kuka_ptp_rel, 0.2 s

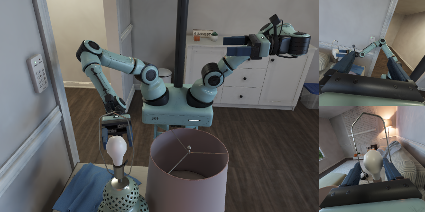R joints 53 39 60 115 -22 -41 143, 562 -188 1053, 97 26 1, 26 -97 -1, 65. L joints -87 -25 -75 91 40 84 96, 300 155 1287, -4 -100 -7, -100 4 6, 94. Torso joints 316. Camera 1123 -28 1511, -86 -5 -50, -7 100 1

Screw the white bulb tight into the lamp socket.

R: PTP_REL {A1 1.06, A2 4.15, A3 3.50, A4 -3.43, A5 -4.86, A6 5.60, A7 0.71}
L: PTP_REL {A1 0.05, A2 -0.05, A3 0.01, A4 -0.06, A5 -0.02, A6 0.09, A7 0.01}
